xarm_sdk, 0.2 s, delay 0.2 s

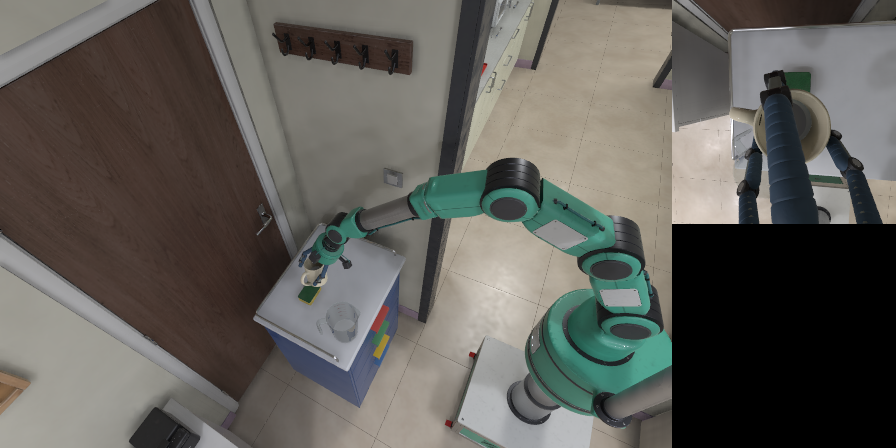R 955 201 1167, 42 19 -89, 65 -75 14, 88. Camera 404 711 2333, 39 -49 -78, -86 -49 -12
arm.set_servo_cartesian([955.3, 201.2, 1167.2, 170.7, -26.0, 44.9])
arm.set_gripper_position(584)

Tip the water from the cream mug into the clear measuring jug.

arm.set_servo_cartesian([881.1, 258.8, 1156.3, 175.7, -25.4, 39.7])
arm.set_gripper_position(518)
